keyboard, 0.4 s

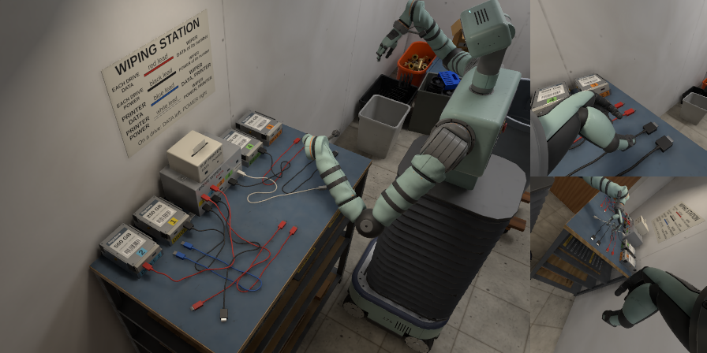R 474 900 1551, -9 98 15, -84 0 -54, 19, tips 12 17 104, 12 61 105, 6 36 62. L 189 1043 1178, 47 77 44, 68 0 -73, 21, tips 13 -16 104, 13 -62 105, 5 -37 62. Base. Camera 1132, 0 71 70, 100 0 0

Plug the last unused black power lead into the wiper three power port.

L> d7 f32 w19 i5 q7 l5
